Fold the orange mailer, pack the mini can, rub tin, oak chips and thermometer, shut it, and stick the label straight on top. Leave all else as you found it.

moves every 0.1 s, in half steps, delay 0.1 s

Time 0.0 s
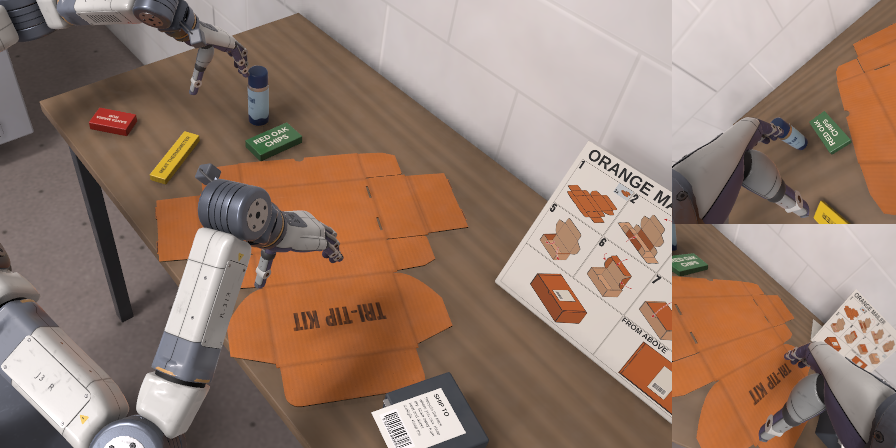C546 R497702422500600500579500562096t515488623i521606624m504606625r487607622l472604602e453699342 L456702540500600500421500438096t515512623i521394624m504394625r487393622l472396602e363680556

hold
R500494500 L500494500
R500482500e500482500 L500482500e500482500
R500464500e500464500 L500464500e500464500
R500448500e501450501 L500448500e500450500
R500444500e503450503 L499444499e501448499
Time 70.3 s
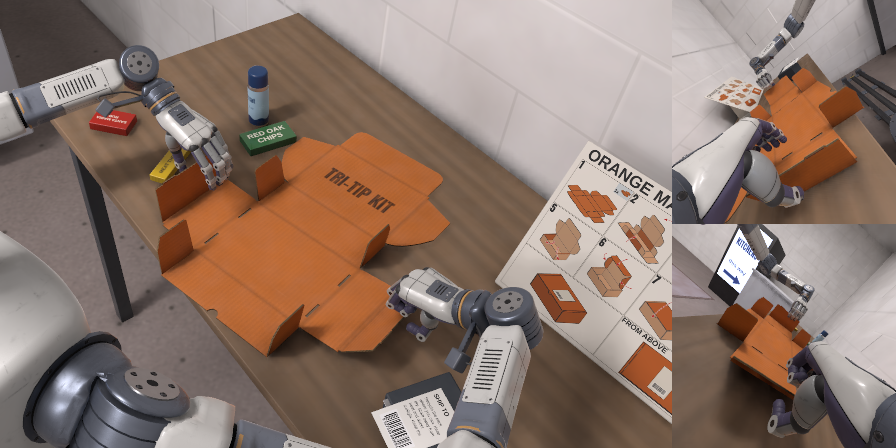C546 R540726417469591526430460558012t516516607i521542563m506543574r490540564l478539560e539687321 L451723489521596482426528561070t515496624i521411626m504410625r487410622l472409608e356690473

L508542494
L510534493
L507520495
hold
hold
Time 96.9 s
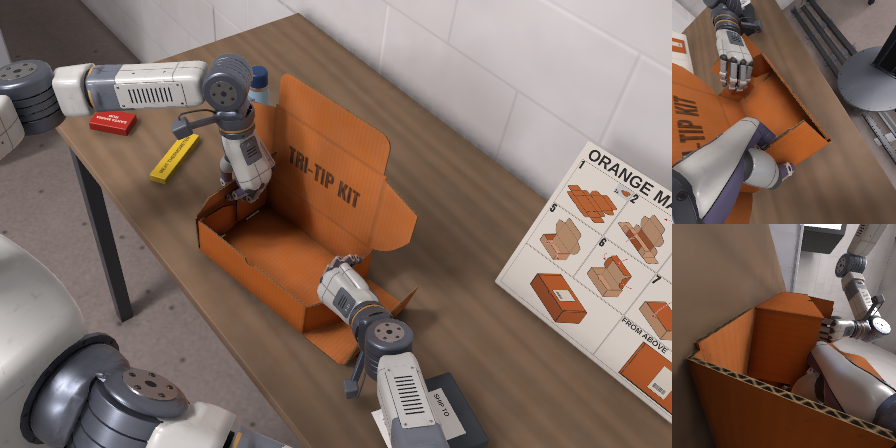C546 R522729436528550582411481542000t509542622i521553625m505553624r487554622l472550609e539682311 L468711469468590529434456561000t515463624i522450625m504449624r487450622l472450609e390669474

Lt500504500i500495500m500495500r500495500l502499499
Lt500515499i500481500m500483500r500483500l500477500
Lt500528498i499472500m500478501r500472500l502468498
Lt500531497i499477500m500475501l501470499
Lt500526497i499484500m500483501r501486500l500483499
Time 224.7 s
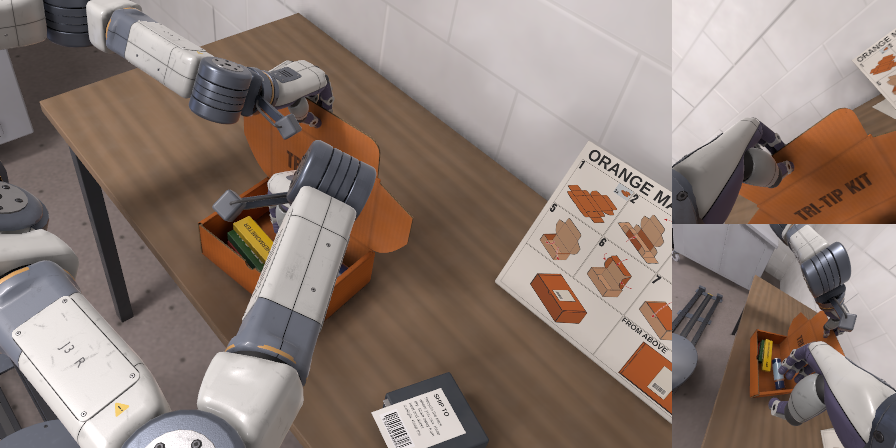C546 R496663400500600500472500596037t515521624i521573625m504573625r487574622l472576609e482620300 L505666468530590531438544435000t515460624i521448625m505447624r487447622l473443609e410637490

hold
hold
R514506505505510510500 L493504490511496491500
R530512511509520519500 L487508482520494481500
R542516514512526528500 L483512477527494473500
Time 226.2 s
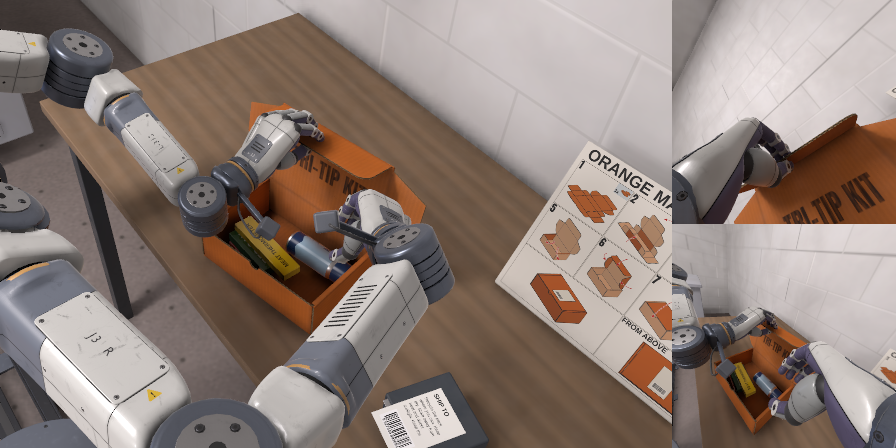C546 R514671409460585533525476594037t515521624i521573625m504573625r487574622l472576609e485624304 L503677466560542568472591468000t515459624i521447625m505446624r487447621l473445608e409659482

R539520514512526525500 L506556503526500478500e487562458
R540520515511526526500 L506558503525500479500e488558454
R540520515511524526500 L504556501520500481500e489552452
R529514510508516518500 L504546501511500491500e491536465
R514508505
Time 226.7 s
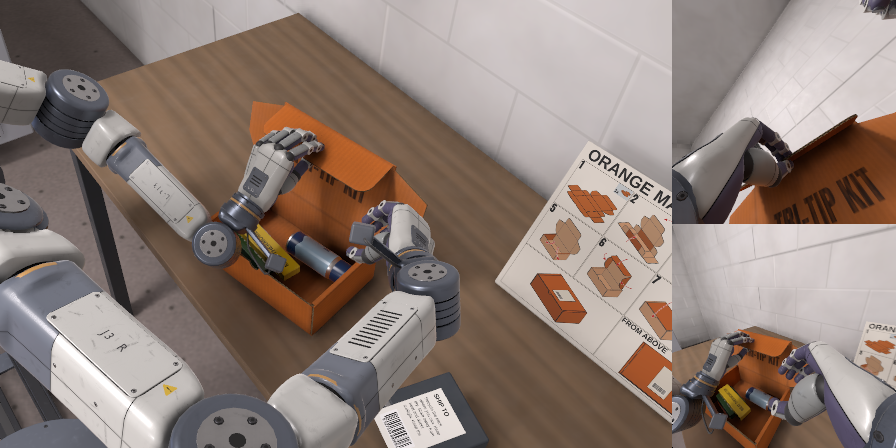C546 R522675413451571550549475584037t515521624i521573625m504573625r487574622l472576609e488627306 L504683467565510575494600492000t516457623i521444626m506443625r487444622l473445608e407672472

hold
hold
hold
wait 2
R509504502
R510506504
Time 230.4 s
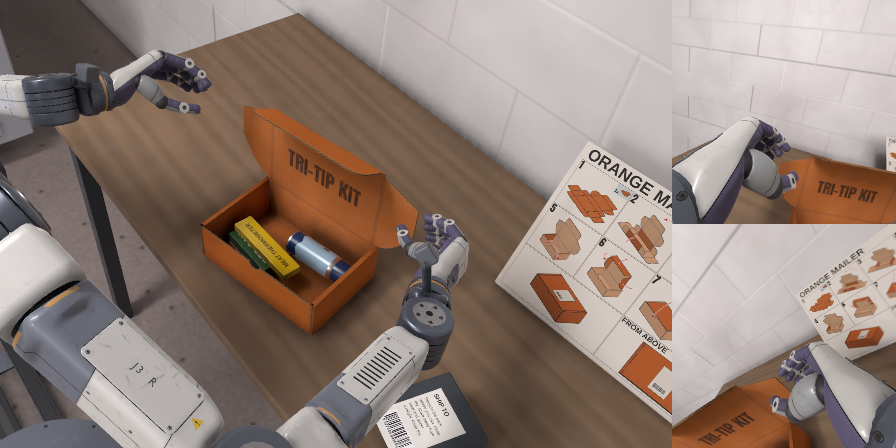C546 R544686429461526589592500540031t515524625i521569625m504570625r487571622l472573609e488658317 L455669482587549499478536409031t515476624i521430626m504430625r487429621l473428609e345686500

L543576575445514477500e450500495
L553582576447514475500e474510490
L542568561458510481500e492512488
L526538534475504488500
hold
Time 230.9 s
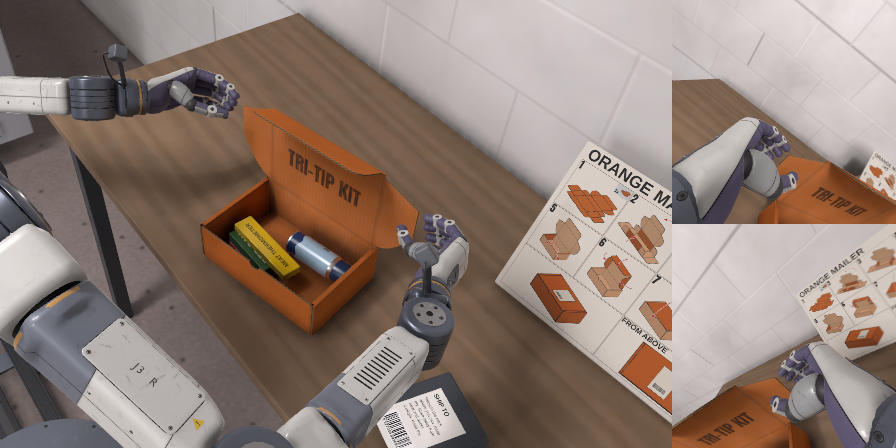C546 R544686429461526588592500540031t515524625i521569625m504570625r487571622l472573609e488658316 L465685497593527473472501404031t515476624i521430626m504430625r487429621l473428609e333686499

L501500499500500500500
hold
hold
hold
hold
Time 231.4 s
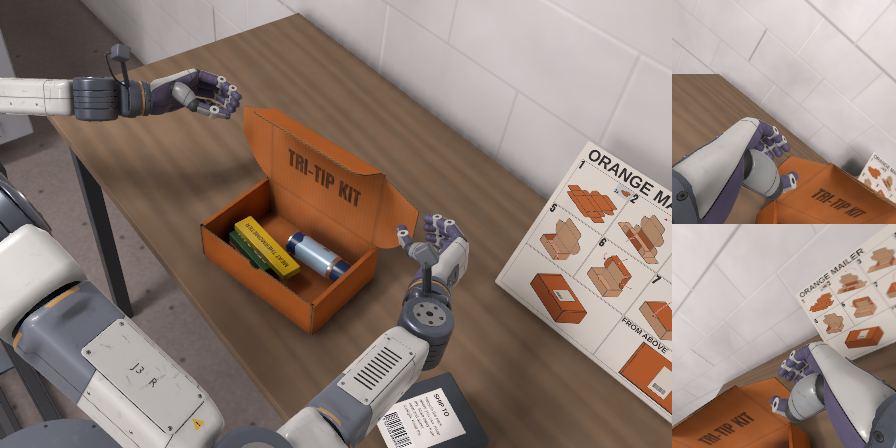C546 R544686429461526589592500540031t515524625i521569625m504570625r487571622l472573609e488658317 L465685498593526473472500404031t515476624i521430626m504430625r487429621l473428609e333687499

R499500499 L501500499
R496498499 L503500497
R496498499
hold
R499500499
hold
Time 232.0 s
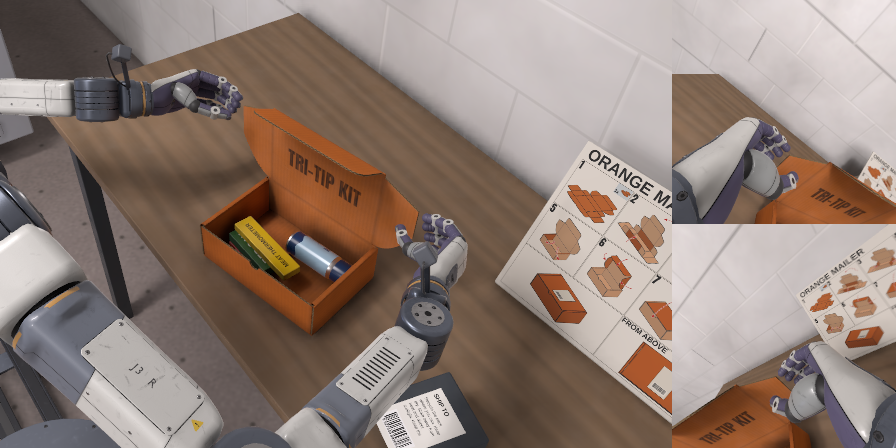C546 R543686429461526589592500540031t515524625i521569625m504570625r487571622l472573609e488658316 L466685497593526473472500404031t515476624i521430626m504430625r487429621l473428609e334687499

hold
R502502515500498500500 L506502497500498500500
R503504530500494500500e507522528 L513504495500494500500
R497508538e504530531 L524508492
R492512536e500530524 L532510492
R484512535e498528520 L536510490
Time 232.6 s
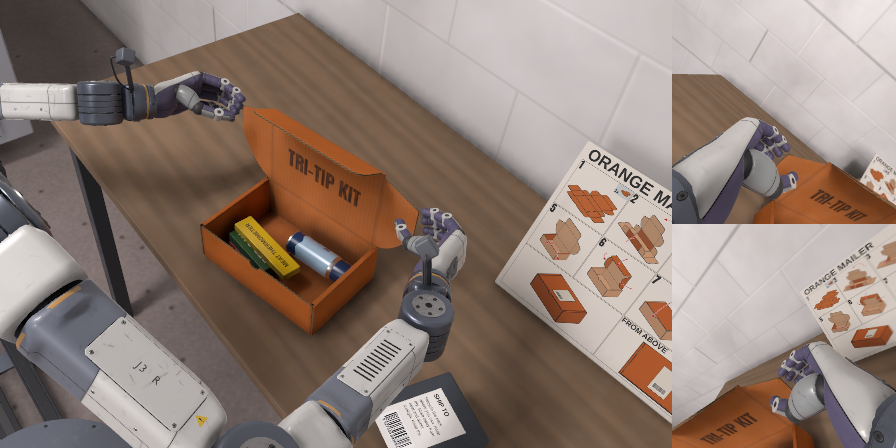C546 R543686433459526587590500543031t515524625i521569625m504570625r487571622l472573609e488661320 L468686497593526475474500403031t515476624i521430626m504430625r487429621l473428609e337689497

R483508536e498526520 L538510489
R483508536e499520521 L538510489
R486510533e502514518 L535512489
R491508522e502506510 L522506493
Re502502504
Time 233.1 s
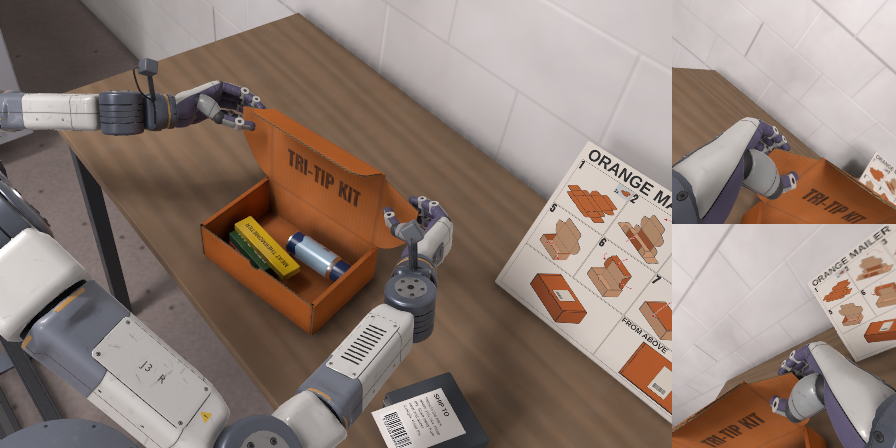C546 R539689442459526587590500543031t515524625i521570625m504570625r487571622l472573609e488666325 L477689494593526475474500403031t515476624i521430626m504430625r487429621l473428609e346691494

hold
hold
hold
hold
hold
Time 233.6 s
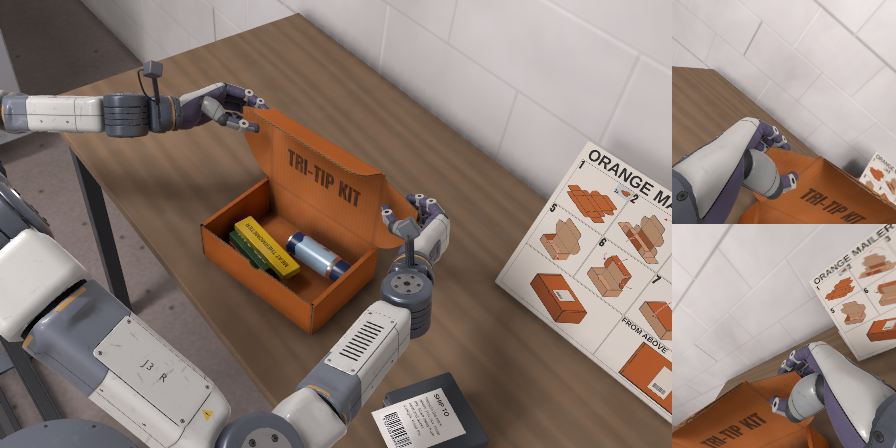C546 R539689443459526587591500543031t515524625i521570625m504570625r487571622l472573609e488667325 L478689494593526475474500403031t515476624i521430626m504430625r487429621l473428609e347692493

L499500501
hold
hold
hold
R500500500t500506500i500495500m500495500r500495500l500495500 Lt500496500i500506500m500505500r500505500l500505500
hold
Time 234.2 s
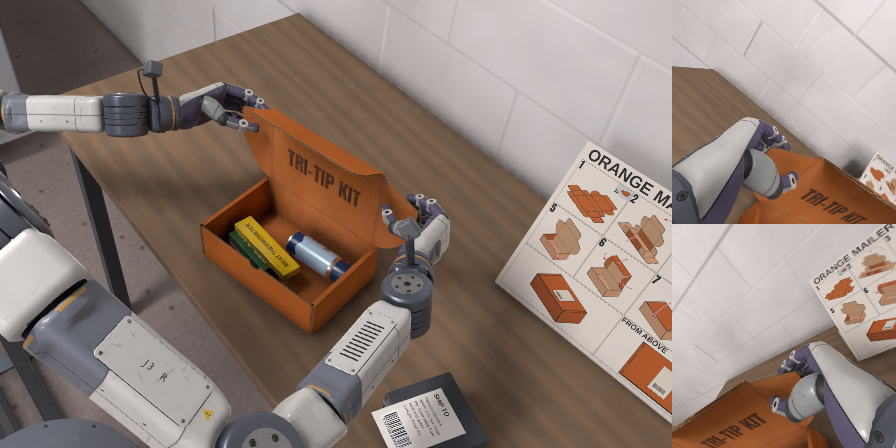C546 R539689443459526587591500543031t515524625i521569625m504570626r487571622l472573609e488667325 L478689494593526475474500403031t515476624i521430626m504430625r487429621l473428609e347692494

Rt500506500i500494500m500494500r500495500l500495500 Lt500496500i500506500m500505500l500505500
Rt500505500i500494500m500494500r500495500l500495500 Lt500496500i500506500m500505500r500505500l500505500
Rt500504500i500494500m500494500r500495500l500495500 Li500506500m500505500l500505500
Rt500505500i500494500m500494500r500495500l501495500 Lt500496500i500506500m500505500r500505500l500506500
Rt500505500i500494500m500494500r500495500l501495500 Lt500496500i500506500m500505500r500505500l500506500
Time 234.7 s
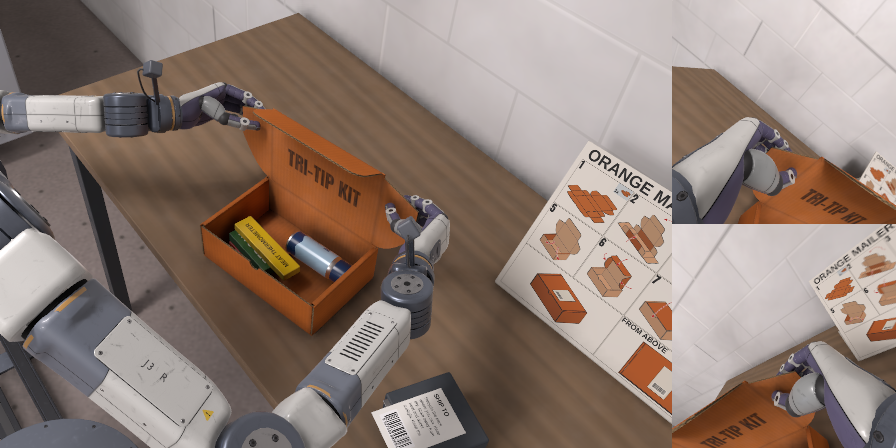C546 R539689443459526587591500543013t515533625i521560626m504561626r487562622l472564609e488667325 L478689494593526475474500403016t515470624i521440626m504438625r487437621l473436609e347692494

Rt500505500i500494500m500494500r500495500l500495500 Lt499496500i500506500m500505500r500505500l500506500
Rt500500499i500494500m500494500r500495500l500501500 Lt499496500i500506500m500505500r500505500l500500499
Rt500500499i500494499m500494499r500494500l500501500 Lt500496500i500506499m500505500r500505500
Rt502518493i500492496m500496497r500492500l501499500 Lt500495500m500505500r500505500l500498500
Rt504534484i499485492m500494495 Lt501492498i499505498m500502499r500508500
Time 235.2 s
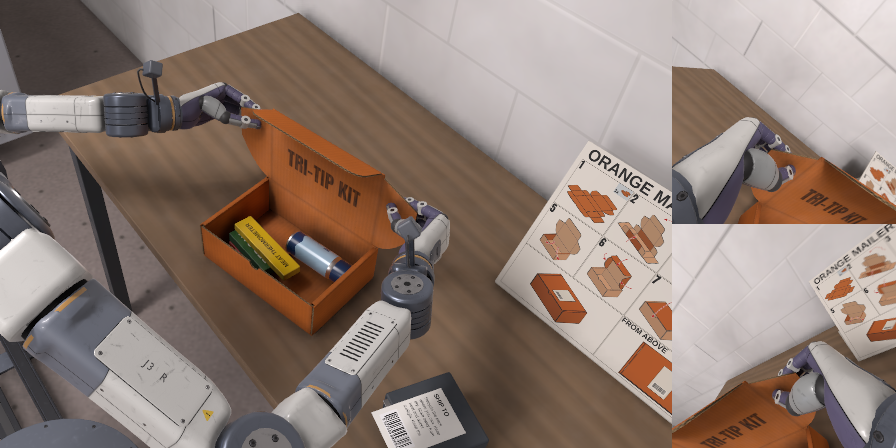C546 R539689443459526587590500543003t515534624i521551625m504552626r487555622l472562609e488667325 L478689494593526475474500403003t515465625i521448626m504446626r487444622l472439609e347692494

Rt507545475i498481489m501491494r502493497 Lt503476490i498513495m500505497r500506499l500501500
Rt506541476i498480489r502490495l500497499 Lt505462479i498521489m501509494r501506497l500503499
Rt506539477i497479488m501489494r502489495 Lt506460475i498523487m501510494r502508496
Rr502491495 L499502501t506460476i498526486m501511494
Ri498478488r502490495 Lr501507497
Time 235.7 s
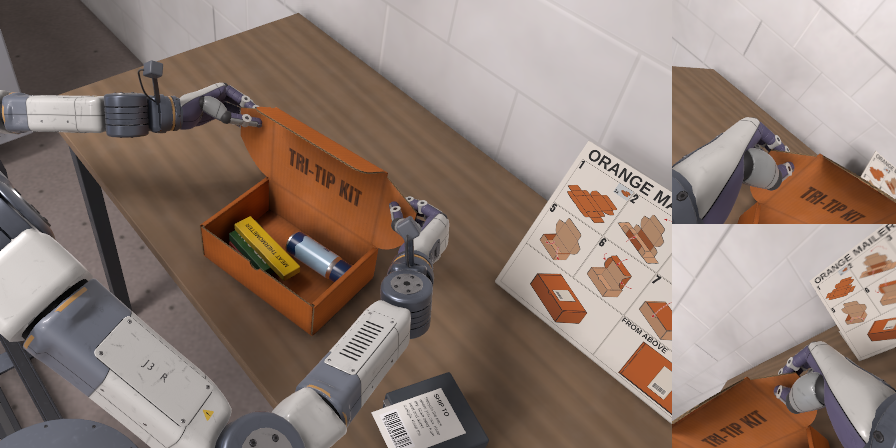C546 R539689443459526587590499543000t515540623i521552625m505552624r486553623l473559609e488667326 L478689494593526475474500403000t515460623i521449625m505448624r487447622l472441608e347692494

Rr502491496
L499500501
hold
R497500494499508501500 L497500497500492500500
R490500491499522501500 L494500489500480500500
R482498487499534501500 L491500481500468500500
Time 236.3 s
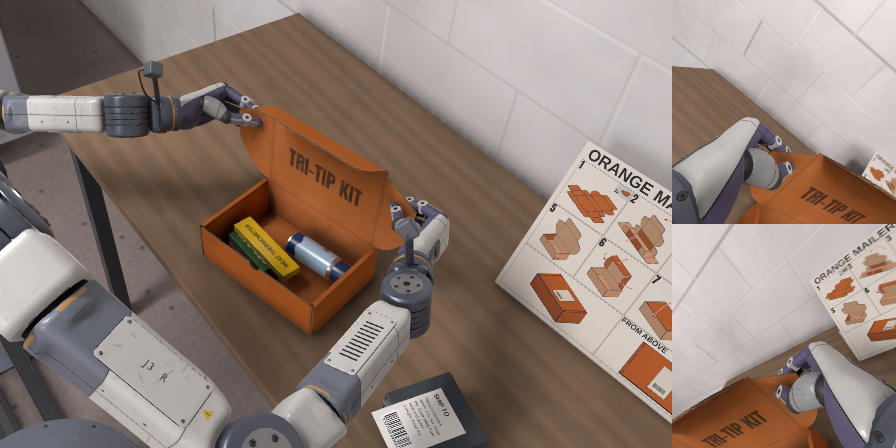C546 R539689443460526588591499542000t515540623i521552625m505552624r487553622l472558608e488667325 L478689494594526476475500403000t516461623i521450625m506449624r487448622l472441608e347692493

R480498484500536500500 L489500476500462500500e530542432
R477498487501536501500 L492500476500462500500e535536432
R477500490501538501500m500490495r502490495 L496500475499462499500e540532430
R476500494500538503500 L499500475499462499500e546528426
R474500495499538501500 L500500473499462499500e551522427
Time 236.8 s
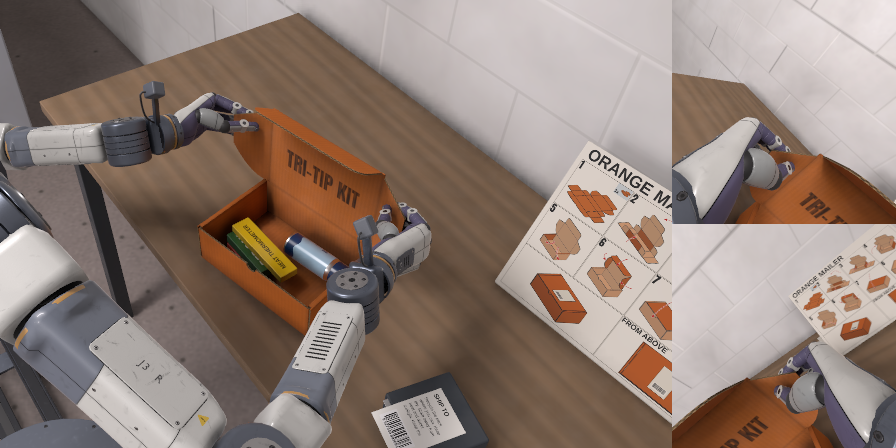C546 R535689440487525596599499514000t515540623i521552625m505552624r487553623l472559608e488659317 L476689490597526504504501400000t516461623i522450625m506449624r487448622l472441608e353701478

R473500500499536501500 L504502472499462501500e555516428
R470500503500536503500 L507502469499462501500m498510495r502507496e559510430
R468500508501536501500 L513502468499464499500e564500439
R465500514501536501500 L520502467499466499500e569490457
R464500521501532501500 L527502465499468499500t505461477m501508496r500505498e577480473
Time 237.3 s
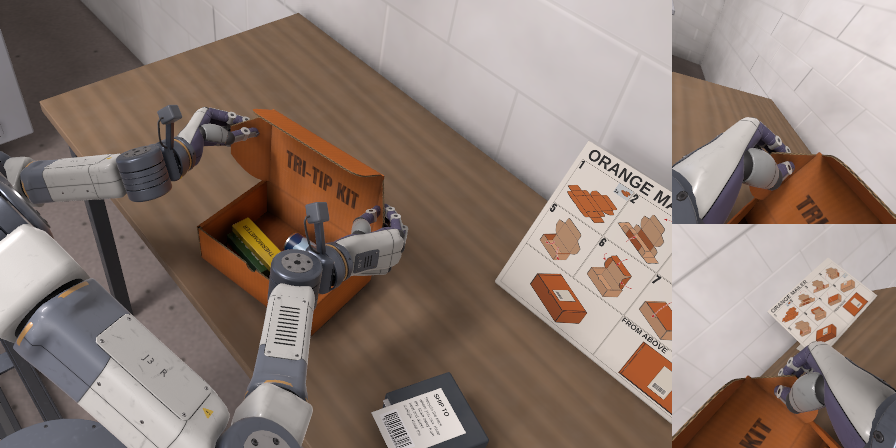C546 R530689439517526595598499482000t515540623i521552625m504552624r488552622l473558608e488661319 L476689485590526534535501406000t516461623i522450626m503449624r488449621l472441608e366704462

R463502528500526503500m501492496r501492496 L534502466500472500500e580472481
R469502528500518503500 L534502472500482500500e563474487
R477502522 L526502481i496528485m502507497r500502499e536484493
Ri498476487r501495497 Lt505461476i497527486m502510495e514494497
Rt505539476i498477488m500490495r501496498 L514502488497506500500
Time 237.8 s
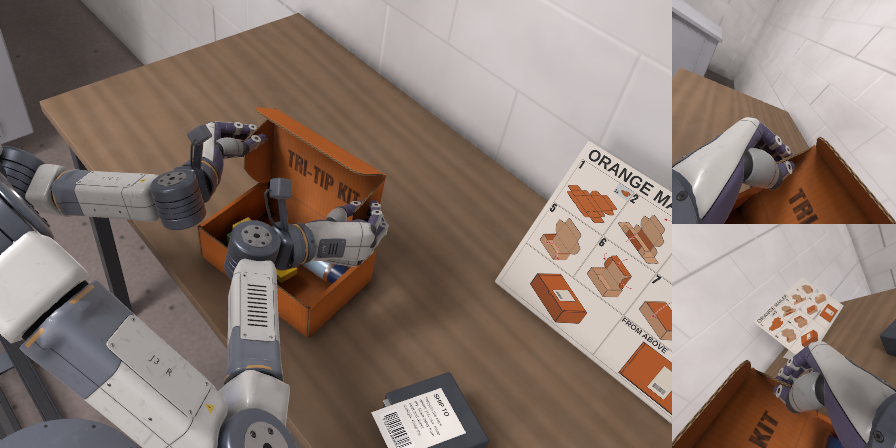C546 R526689442538527588592499460000t516541623i521553625m505553624r488550621l473558608e486673328 L480689481580525554555501417000t517460623i522447626m503448624r488450620l472441608e380700458

L515502489
hold
hold
R479508508 L508508480e500496511
R469516498 L503514470e499496518
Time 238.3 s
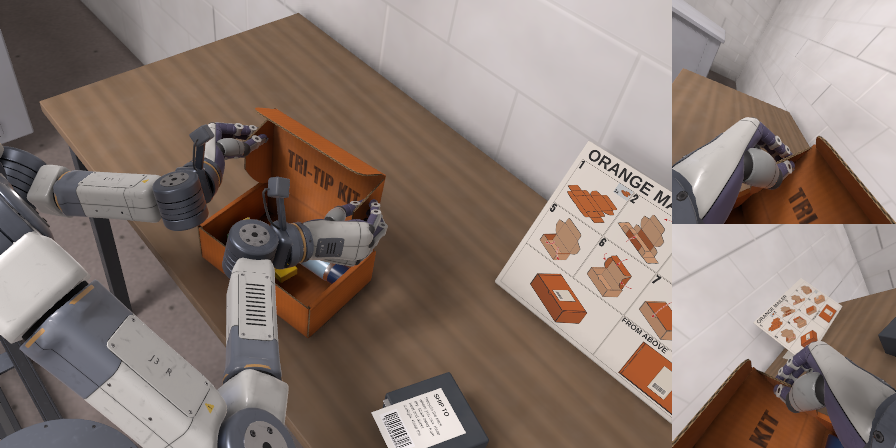C546 R525689442539526588592499460000t516541623i521554625m504554624r488551621l473558608e486673329 L480689481580526554556501417000t517460623i521447626m504447624r487450620l472441608e381700457

R461524489 L496522461e498496523
R458530486 L493530458e495498520
R460538485 L493536458e495498520
R463542487499492504500 L493542461e492500514
R465548487 L493546464e484510496
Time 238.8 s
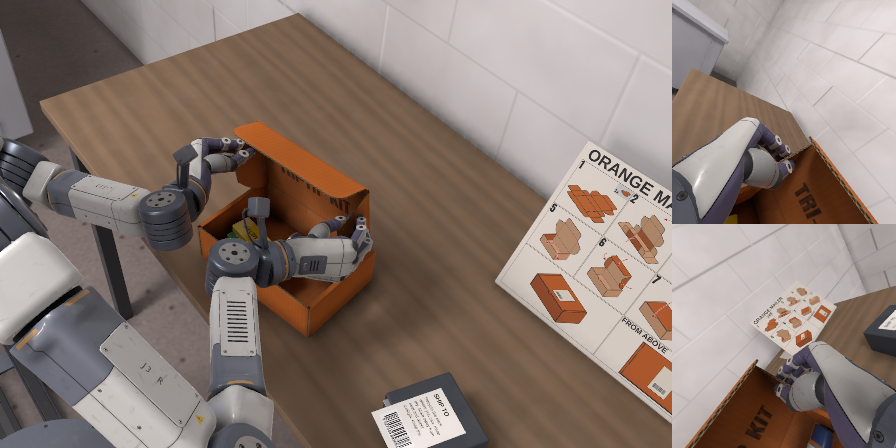C546 R519692435540524589591498459000t517543623i522556626m504555625r488552622l473558608e484673324 L474692474580523555556501417000t517459623i521445627m504446625r487449621l472441608e380699462

R468552490 L496550466
R473554491 L496552469
R476554494 L497552473
R484550494 L496548483
R491544495 L495542490
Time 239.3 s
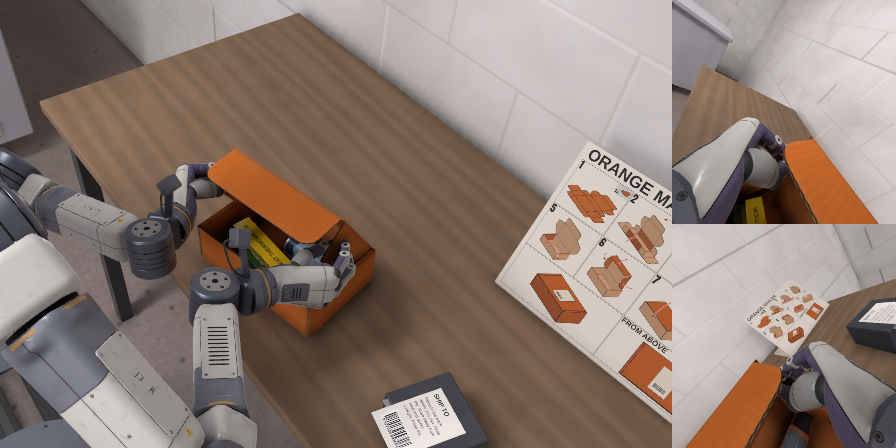C546 R513701429540524589592498460000t517543623i523557626m504556626r488552622l473558608e480673320 L469701467580523555556501417000t518458622i522444627m504445626r487449621l472441608e376701459

R500536494 L493536499
R504532493 L493530502
R506524497 L496524504
Ri497476488 Li497528486r502506497
R504514504
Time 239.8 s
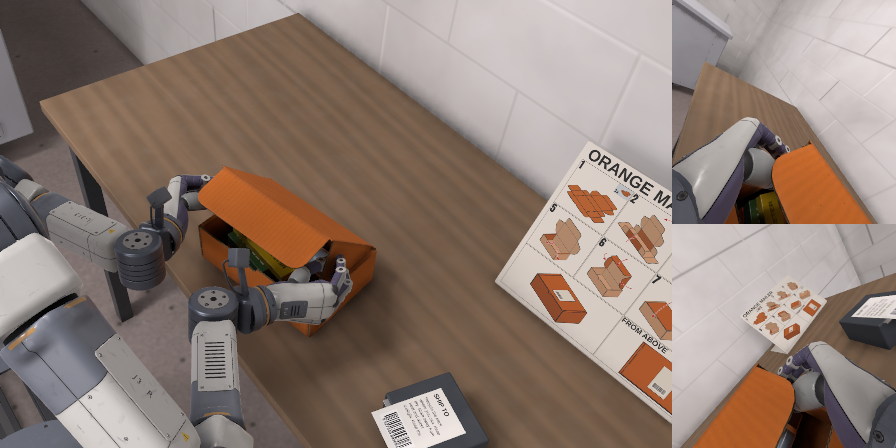C546 R513706426538524590592499462000t516542623i522555625m504555625r487553622l473558608e479672317 L466705466582524553554500416000t517459623i522446627m504446626r487448621l472441608e372703459

hold
hold
Lt502479491i498514495m500506497r500502499
Lt500499500i500499500m500499500r499500500
Lt500502500i500498500m500498500r500498500l500498500
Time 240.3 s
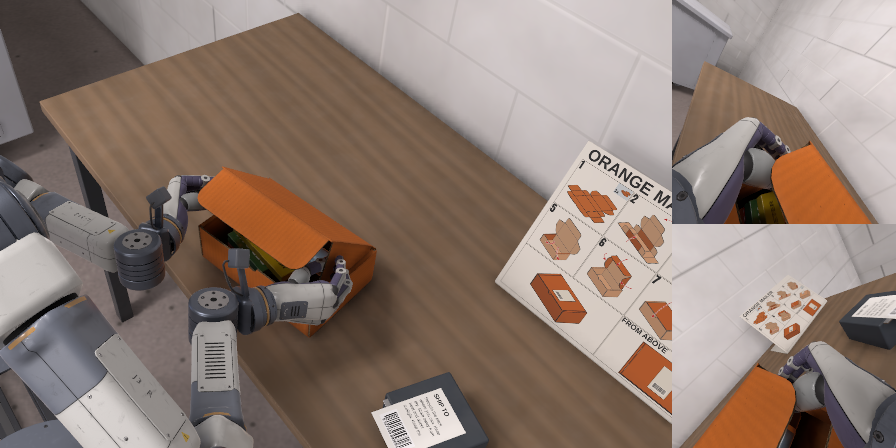C546 R513706426537524590592499462000t516542623i521555625m504555625r487553622l473558608e479672317 L466706466582524553554500416000t517460623i521446627m504446626r488448621l472441608e372703459

Lt500503500i500496500m500496500r500495500l500495500
Lt499509500i500486500m500489500r500491500l500491500
Lt498524500i501473497m500484499r500480501l499483502
Lt498535500i500463495m500472500r500468501l498472500
Rt506538476i498477489r501492496 Lt499528500i500473498r500473501l499474498
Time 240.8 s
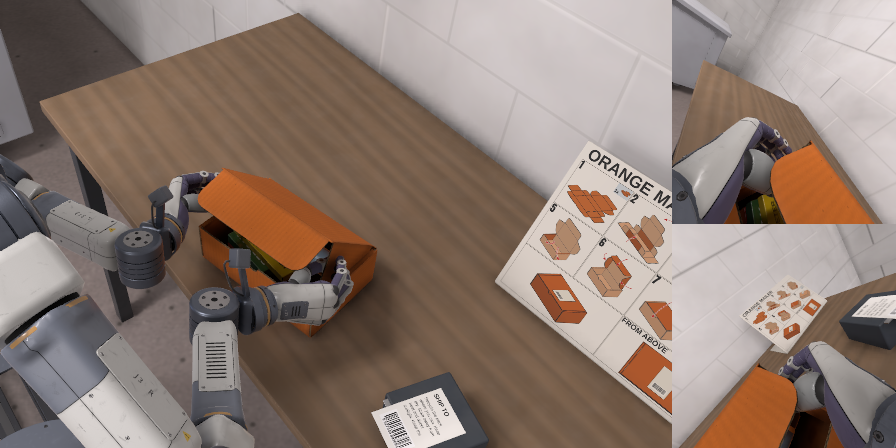C546 R513706426537524590592499462000t516542623i521555625m504555625r487553622l473558608e479672317 L467707466582526552553500415030t516476624i522429626m504433625r488434622l472427610e371704459

Li499485500m500480500l502487498
Lr500491499l502497499
Li500500501l501499500
Ll500498499
hold
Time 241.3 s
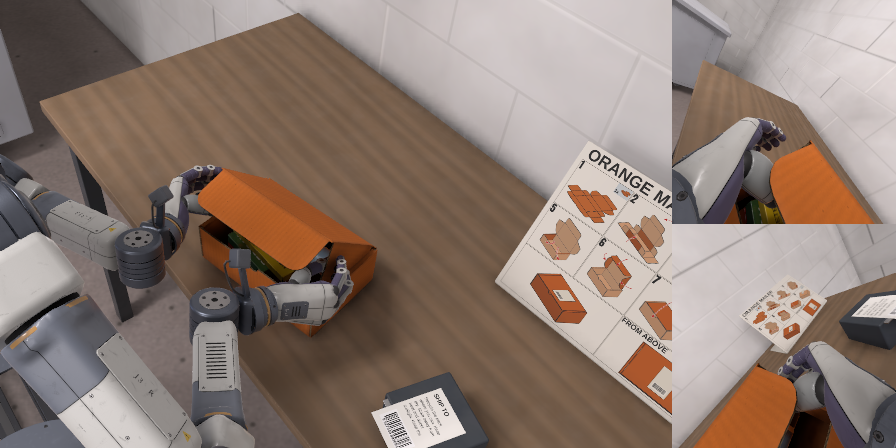C546 R513706426537524590592499462000t517542623i522555625m504555625r487553622l473558608e479672317 L467707466582526551553500415075t515498624i521408625m504409625r488408622l472407608e371703459

hold
L501502499
L497502494
L484502485
L468504473e463518469
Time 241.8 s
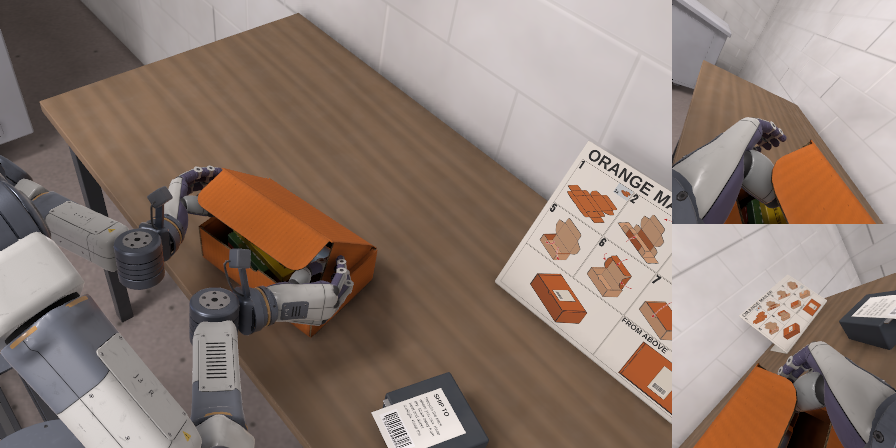C546 R513706426537524590592499462000t517542623i522555625m504555625r487553622l473558608e479672317 L466707466582526551553500415075t515499624i521408626m504409625r488408621l473410609e371704459

L449504472e439528452
L437500483e420530448
L427490506e414522478
L419482532501502501500
L430466547500508508500
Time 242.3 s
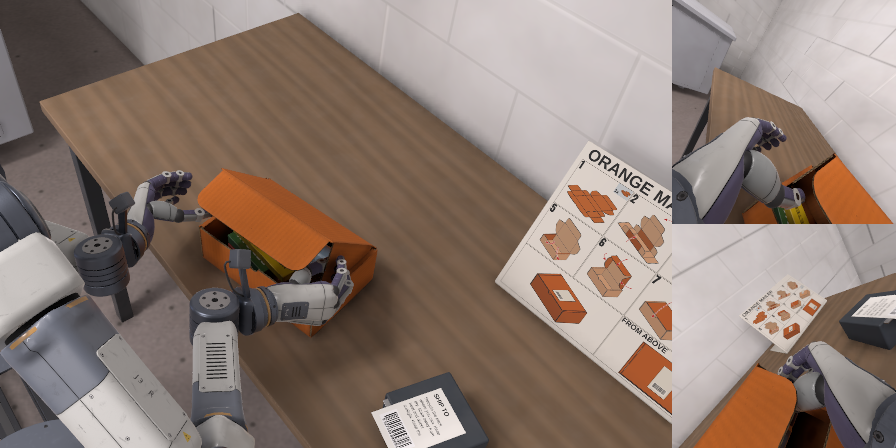C546 R513706426537524590592499462000t517542623i522555625m504555625r487553622l473558608e479672317 L452706462582526551553500415075t515499624i521408626m504409625r488408621l473410609e357709451

L451448550501516520500
L483426545500526533500e480486563
L509408538500536544500e517480567
L528402529499542551500e552476564
Rt506538475i497478489m501489494 L536410520499544554500e577472558
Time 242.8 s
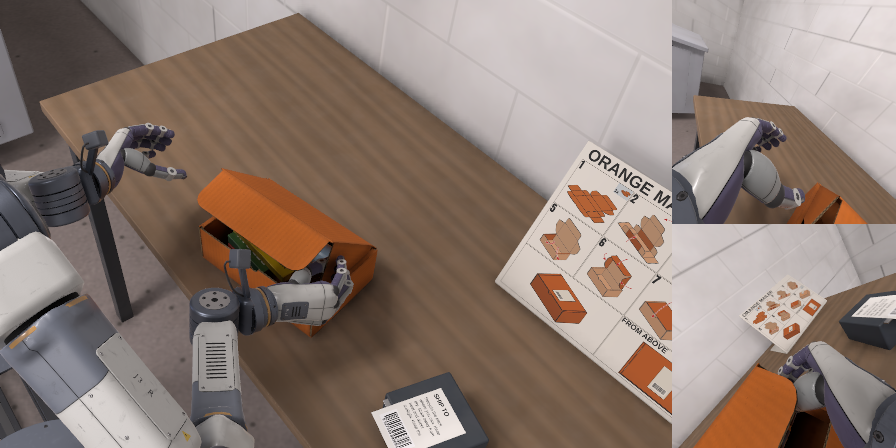C546 R513706426537524590592499462000t517542623i522555625m504555625r487553622l473558608e479672317 L445690472582546534533510406075t515499624i521408626m504409625r488408621l473410609e347707464

L546426507499544554500e595466547
L555444493501546555500e606460535
L566468476501546555500e610456519
L575490463499544554500e607448517
L581506450498544555500e607444508
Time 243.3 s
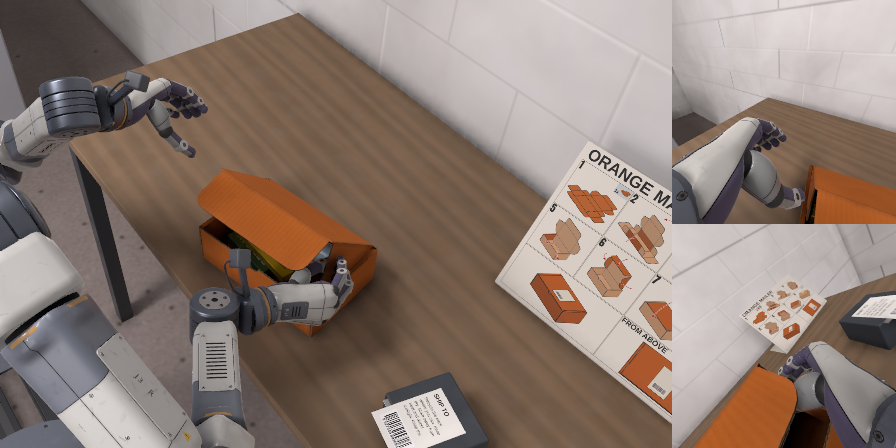C546 R513706426537524589592499462000t517542623i522555625m504555625r487553622l473558608e479672317 L456677470560580506490515402075t515499624i521408626m504409625r488408621l473410609e369699475

L587518444498544555500e602436507
L589524438499546554500e601422514
L591526437499546554500e600404521
L589528435499544554500e598392514
L591530434499544554500e599382499
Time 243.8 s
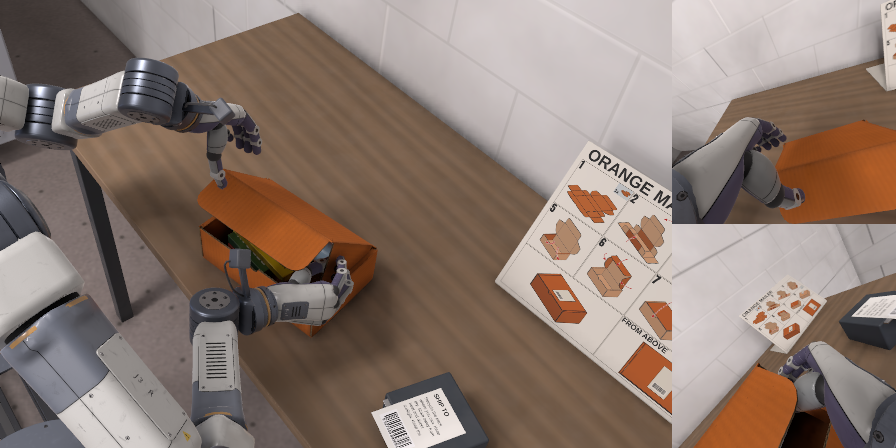C546 R513706426537524589592499462000t517542623i522555625m504555625r487553622l473558608e479672317 L475682454517598491450501413075t515499624i521408626m504409625r488408621l473410609e394681478

L573524447499534543500e576404488
L540514474498518523500e541446491
hold
hold
Ri497479490r502491496 L501502501
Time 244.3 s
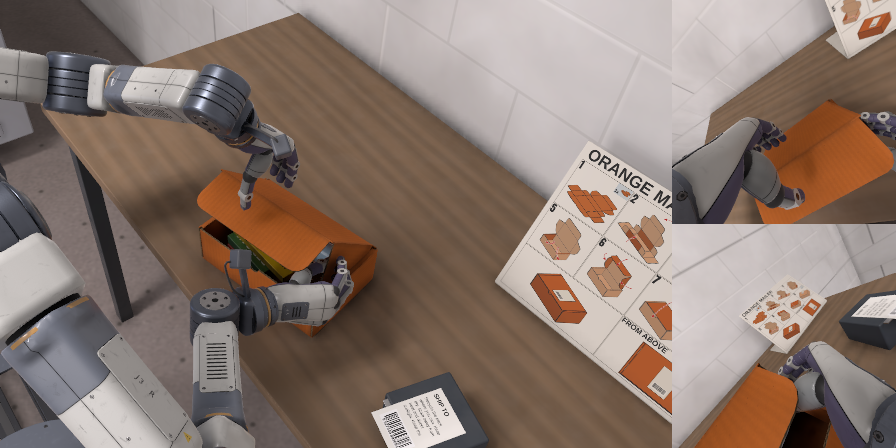C546 R513706426537524590592499462000t517542623i522555625m504555625r487553622l473558608e479672317 L485686446491599490436486424075t515499624i521408626m504409625r488408621l473410609e409663477

L503504500
L503518497e497498506
R500508506 L498532496499498501500e496494513
L497540494e496492516
L497540494499498501500e496492513
